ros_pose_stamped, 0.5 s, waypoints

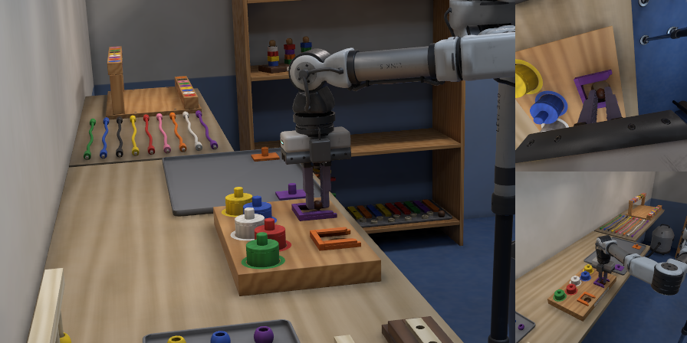R 620 196 58, 0 1 -100, -100 0 0, 15. Base. Camera 920 1574 481, -14 -96 -25, -99 15 -5
pose: {position: {x: 0.6201, y: 0.1956, z: 0.0578}, orientation: {x: -0.708, y: 0.706, z: 0.004, w: 0.001}}
gripper: {position: 0.0150}
base: {forward: 0.0000, left: 0.0000, turn_left: 0.000}

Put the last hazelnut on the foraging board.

pose: {position: {x: 0.6198, y: 0.1943, z: 0.0464}, orientation: {x: -0.708, y: 0.706, z: 0.004, w: 0.001}}
gripper: {position: 0.0300}
base: {forward: -0.0001, left: 0.0001, turn_left: 0.000}
